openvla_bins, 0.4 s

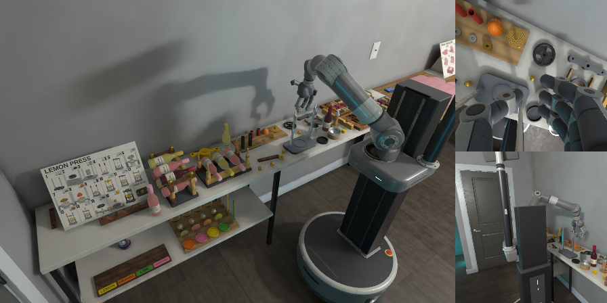R 450 -273 1782, -4 67 74, 64 -55 53, 27, tips 0 -26 176, 30 24 178, 0 24 178, -30 24 178. Base. Camera 1906, -1 -79 -62

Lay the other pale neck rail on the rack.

195 102 158 125 148 134 45 128 128 128 128 128 128 128 128 128 128 128 128 128 128 128
